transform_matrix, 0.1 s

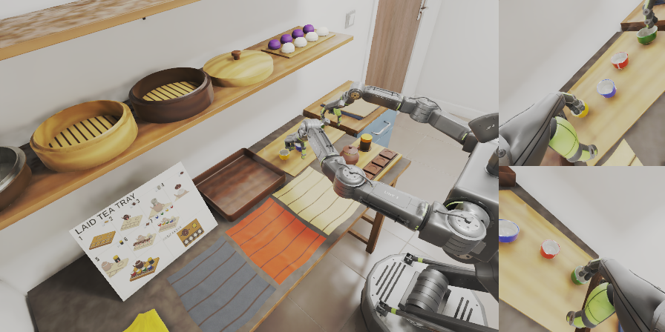R 710 -266 82, 1 1 -100, 100 1 1, 69, tips 15 5 124, 24 88 125, 6 89 125, -10 40 66, -22 39 59. L 701 47 88, -2 0 -100, -96 27 2, 68, tips 15 -6 124, 24 -88 126, 6 -88 125, -10 -40 66, -22 -39 60. Base. Camera 95 903 939, 56 -51 -66, -73 -67 -11
right matrix: -0.011 1.000 0.005 0.710 1.000 0.011 0.010 -0.266 0.010 0.005 -1.000 0.082; gripper: 0.069; thumb: 0.015 0.005 0.124; index: 0.024 0.088 0.125; middle: 0.006 0.089 0.125; ring: -0.010 0.040 0.066; little: -0.022 0.039 0.059
left matrix: -0.270 -0.963 -0.016 0.701 -0.963 0.270 0.005 0.047 0.000 0.016 -1.000 0.088; gripper: 0.068; thumb: 0.015 -0.006 0.124; index: 0.024 -0.088 0.126; middle: 0.006 -0.088 0.125; ring: -0.010 -0.040 0.066; little: -0.022 -0.039 0.060
base: 0.000 0.000 0.000

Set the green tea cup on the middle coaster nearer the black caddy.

right matrix: -0.002 1.000 0.004 0.711 1.000 0.002 0.011 -0.268 0.011 0.004 -1.000 0.081; gripper: 0.068; little: -0.021 0.039 0.059
left matrix: -0.268 -0.963 -0.009 0.713 -0.963 0.268 0.005 0.045 -0.002 0.010 -1.000 0.079; thumb: 0.015 -0.005 0.124; index: 0.024 -0.089 0.126; middle: 0.006 -0.089 0.125; ring: -0.010 -0.040 0.065; little: -0.021 -0.039 0.060
